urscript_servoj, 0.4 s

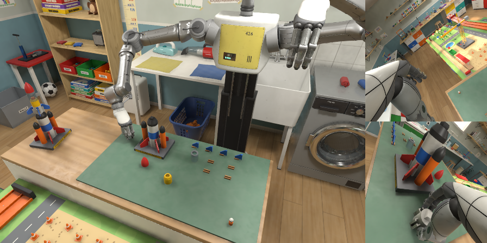R joints 33 79 -59 95 110 -33 -49, 554 -466 36, 0 0 -100, 61 79 0, 38, tips 14 23 134, 26 75 135, 7 78 135, -11 43 71. L joints 94 69 -51 110 83 -96 61, 632 236 596, 0 0 -100, -100 0 0, 104, tips 9 10 133, 25 -112 135, 7 -113 135, -11 -113 131. Torso joints 856. Base. Camera 1328 197 830, -74 -32 -59, -39 92 -1
servoj([0.5682, 1.3736, -1.0261, 1.6608, 1.9170, -0.5816, -0.8546]) # right
rq_move(162) # right
set_thumb([0.014, 0.023, 0.134]) # right
set_index([0.026, 0.075, 0.135]) # right
set_middle([0.007, 0.078, 0.135]) # right
set_ring([-0.011, 0.043, 0.071]) # right
servoj([1.6472, 1.2090, -0.8860, 1.9244, 1.4540, -1.6835, 1.0672]) # left
rq_move(0) # left
set_thumb([0.009, 0.010, 0.133]) # left
set_index([0.025, -0.112, 0.135]) # left
set_middle([0.007, -0.113, 0.135]) # left
set_ring([-0.011, -0.113, 0.131]) # left
set_torso([0.856])
set_base([0.000, 0.000, 0.0000])

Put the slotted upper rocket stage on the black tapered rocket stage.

rq_move(205) # right
set_thumb([0.015, 0.034, 0.132]) # right
set_index([0.025, 0.071, 0.135]) # right
set_middle([0.006, 0.074, 0.134]) # right
set_ring([-0.011, 0.043, 0.068]) # right
set_base([0.000, 0.000, 0.0001])
